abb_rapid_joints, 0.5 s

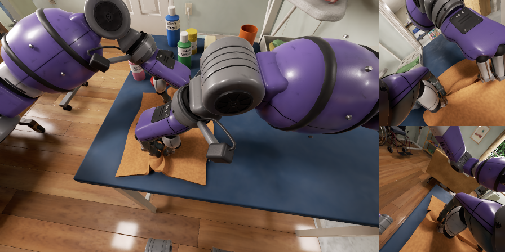R joints 111 25 -81 127 74 -64 11, 344 88 28, 0 -1 -100, 0 100 -1, 2, tips 15 39 123, 21 57 125, 4 55 124, -12 52 122. L joints 92 43 -50 108 92 -80 -35, 478 86 28, -1 -1 -100, 0 100 -1, 4, tips 16 -38 123, 21 -57 125, 4 -57 124, -13 -54 122. Torso joints 265. Base. Head 8 56. Camera 198 10 355, 55 8 -83, 14 -99 0
T_ROB_R: MoveAbsJ [110.6,25.5,-81.0,127.1,73.6,-64.0,10.7], vmax, fine, tool0;
T_ROB_R: g_MoveTo 2.3;
T_ROB_R: Set_thumb [15.2,38.7,123.0];
T_ROB_R: Set_index [21.3,56.9,125.0];
T_ROB_R: Set_middle [3.7,55.2,124.0];
T_ROB_R: Set_ring [-12.3,52.5,121.8];
T_ROB_L: MoveAbsJ [92.1,43.4,-50.2,107.9,92.5,-80.1,-35.4], vmax, fine, tool0;
T_ROB_L: g_MoveTo 3.6;
T_ROB_L: Set_thumb [15.8,-38.4,122.8];
T_ROB_L: Set_index [20.8,-57.1,124.7];
T_ROB_L: Set_middle [3.8,-57.1,124.1];
T_ROB_L: Set_ring [-12.6,-53.5,121.6];
Set_torso [265.2];
Set_base [0.0,0.0,0.0];
Set_head [7.9,56.0];

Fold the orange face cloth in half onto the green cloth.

T_ROB_R: MoveAbsJ [112.0,25.2,-79.6,127.3,75.6,-65.1,11.1], vmax, fine, tool0;
T_ROB_R: g_MoveTo 0.0;
T_ROB_R: Set_thumb [16.1,49.5,119.7];
T_ROB_R: Set_index [20.3,47.8,123.0];
T_ROB_R: Set_middle [4.2,53.8,123.3];
T_ROB_R: Set_ring [-12.3,51.5,121.8];
T_ROB_L: MoveAbsJ [93.7,43.1,-49.8,108.1,93.3,-81.7,-34.0], vmax, fine, tool0;
T_ROB_L: g_MoveTo 0.0;
T_ROB_L: Set_thumb [16.1,-47.2,119.8];
T_ROB_L: Set_index [20.3,-50.3,122.2];
T_ROB_L: Set_middle [3.9,-55.4,123.9];
T_ROB_L: Set_ring [-12.6,-54.1,121.6];
Set_base [0.1,-0.1,0.0];
Set_head [7.9,55.9];
